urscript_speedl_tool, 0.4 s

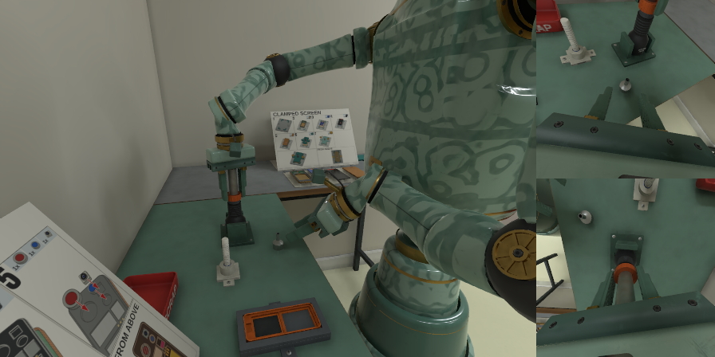R -94 252 604, 0 100 0, -87 0 -49, 37. L 58 314 520, -70 64 33, 43 0 90, 46. Base. Camera 374, -1 33 94, 100 2 0

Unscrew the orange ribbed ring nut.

speedl(in_tool([-0.002, 0.001, -0.003, 0.00, 0.00, -1.32]), a=5) # right
rq_move(192) # right
speedl(in_tool([0.000, 0.000, 0.000, 0.00, 0.00, 0.00]), a=5) # left
rq_move(148) # left
set_base([0.000, 0.000, 0.000])
